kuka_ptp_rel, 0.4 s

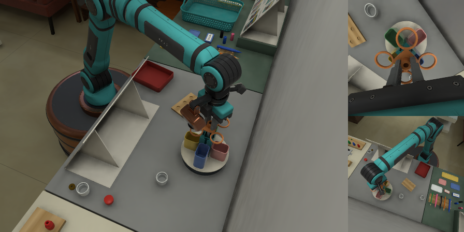R joints 11 19 73 0 88 96, 837 -154 205, 0 0 -100, 95 -30 0, 20. Base. Camera 1049 -690 932, -35 52 -78, 81 58 3

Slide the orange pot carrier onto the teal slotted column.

PTP_REL {A1 0.00, A2 -0.20, A3 1.36, A4 -0.01, A5 -1.57, A6 0.00}
GRIP(0.0)
